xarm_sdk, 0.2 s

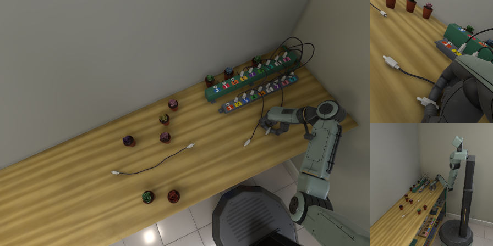R 464 -210 1, -10 22 -97, 91 41 0, 0, tips 22 40 129, 25 66 131, 8 53 86, -13 49 77. Base. Camera 347 191 840, 38 -8 -92, -45 -88 -11
arm.set_servo_cartesian([463.9, -210.1, 0.7, -180.0, -14.1, 114.2])
arm.set_gripper_position(0)
arm.move_thumb(22.1, 40.3, 129.2)
arm.move_index(24.7, 65.8, 131.3)
arm.move_middle(8.3, 52.6, 86.3)
arm.move_ring(-13.3, 49.1, 76.9)
base.move(0.0, 0.0, 0.0)

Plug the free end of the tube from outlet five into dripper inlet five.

arm.set_servo_cartesian([464.1, -210.3, 5.5, -180.2, -13.4, 113.8])
arm.move_thumb(22.9, 46.0, 126.3)
arm.move_index(25.7, 59.8, 128.2)
arm.move_middle(8.2, 52.5, 85.7)
arm.move_ring(-13.3, 49.0, 76.3)
base.move(0.1, 0.0, 0.0)
